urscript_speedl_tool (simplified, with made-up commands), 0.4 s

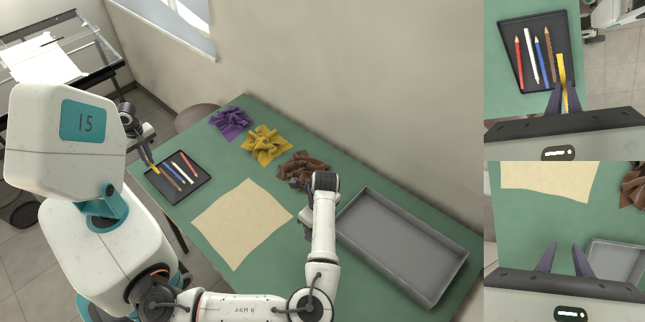R 157 892 455, 0 100 0, 73 0 68, 40. L -451 933 817, 0 100 0, -73 0 -68, 12. Base. Camera 1025, -6 76 65, 100 7 0

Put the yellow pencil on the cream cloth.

right: speedl(in_tool([0.000, 0.000, 0.000, 0.00, 0.00, 0.00]), a=5)
right: rq_move(175)
left: speedl(in_tool([0.000, -0.025, 0.038, 0.00, 0.00, 0.00]), a=5)
left: rq_move(235)
set_base([0.000, 0.000, 0.000])
